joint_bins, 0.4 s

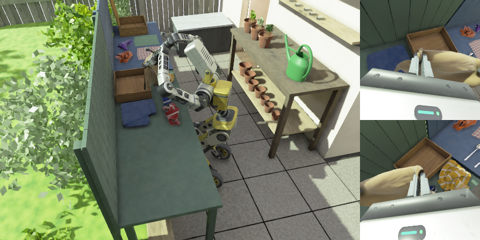R joints 132 26 -82 89 -95 92 -116, 494 -81 1170, 76 5 -65, 2 -100 -6, 5. L joints 135 33 -86 92 88 -89 60, 493 123 1170, 76 -6 -65, -2 -100 6, 8. Torso joints 235. Base. Camera -344 1602 2112, 27 -70 -66, -94 -34 -3

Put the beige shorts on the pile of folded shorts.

128 129 128 128 128 128 128 9 128 128 128 128 128 128 128 10 128 128 128 177
